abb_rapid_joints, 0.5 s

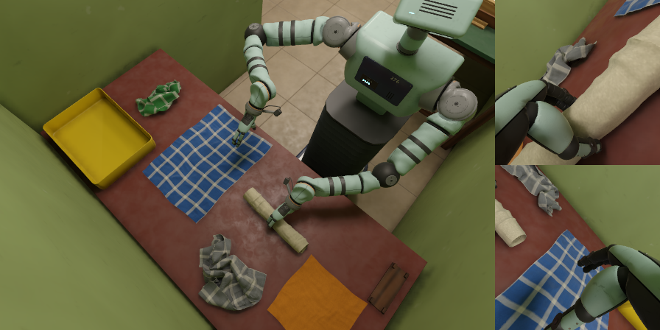R joints 49 68 -41 116 75 -89 81, 516 -265 191, 0 -1 -100, 100 0 0, 81, tips 13 -11 103, 18 90 104, 3 90 105. L joints 57 8 -45 54 22 -61 70, 646 16 24, 17 -1 -98, -98 7 -17, 41, tips 13 -12 105, 18 -65 105, 4 -65 106. Torso joints 265. Base. Camera 927 111 1178, -30 -27 -91, -68 73 1
T_ROB_R: MoveAbsJ [49.3,68.1,-40.8,115.6,74.8,-88.5,81.3], vmax, fine, tool0;
T_ROB_R: g_MoveTo 80.6;
T_ROB_R: Set_thumb [12.7,-10.6,103.2];
T_ROB_R: Set_index [18.0,89.6,104.0];
T_ROB_R: Set_middle [3.4,89.6,105.0];
T_ROB_L: MoveAbsJ [56.7,8.4,-44.9,53.5,21.7,-60.9,69.7], vmax, fine, tool0;
T_ROB_L: g_MoveTo 40.9;
T_ROB_L: Set_thumb [13.5,-11.5,104.5];
T_ROB_L: Set_index [18.0,-65.0,105.3];
T_ROB_L: Set_middle [3.9,-65.1,106.0];
Set_torso [265.2];
Set_base [0.0,0.0,0.0];

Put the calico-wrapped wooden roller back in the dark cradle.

T_ROB_R: MoveAbsJ [49.2,68.1,-40.8,115.6,74.7,-88.5,81.3], vmax, fine, tool0;
T_ROB_R: Set_thumb [12.5,-10.6,103.4];
T_ROB_R: Set_index [17.9,89.5,103.7];
T_ROB_R: Set_middle [3.3,89.7,104.9];
T_ROB_L: MoveAbsJ [57.5,9.5,-46.5,54.8,23.6,-62.0,70.9], vmax, fine, tool0;
T_ROB_L: g_MoveTo 26.0;
T_ROB_L: Set_thumb [17.0,-52.2,89.5];
T_ROB_L: Set_index [16.8,-38.2,97.1];
T_ROB_L: Set_middle [3.7,-47.5,100.6];
Set_base [0.1,0.0,0.0];
